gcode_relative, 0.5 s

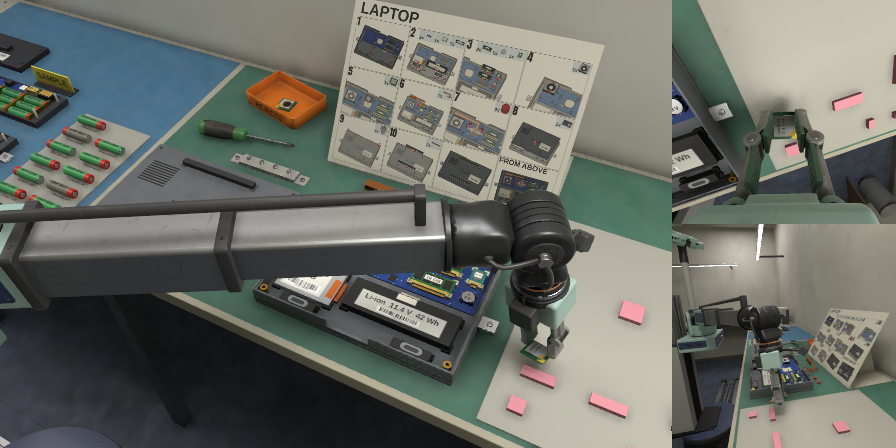R 466 -841 56, 9 -18 -98, -26 -95 15, 26. Base. Camera -59 -847 820, 58 35 -74, 46 -88 -6

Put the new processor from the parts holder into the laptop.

G91 G1 X9.2 Y32.3 Z2.1 A-0.2 B9.0 C33.4 S21.1
